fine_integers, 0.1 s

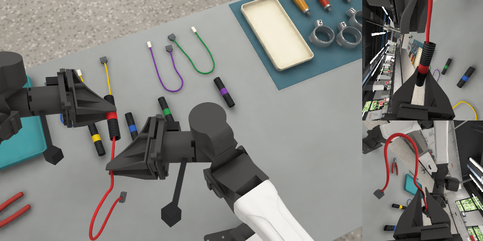R 256 -53 276, 23 96 -16, 36 7 93, 13. L 384 -53 232, 5 -94 -33, -17 32 -93, 20. Camera 154 -147 760, 32 -8 -94, -22 -98 1
25619,-5346,27610,-6608,-22541,-19873,1331,38431,-5288,23166,2542,-24997,17867,2046

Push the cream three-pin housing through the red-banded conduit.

24631,-5052,27574,-6262,-22519,-19836,1330,38449,-5294,23182,2542,-25008,17876,1590
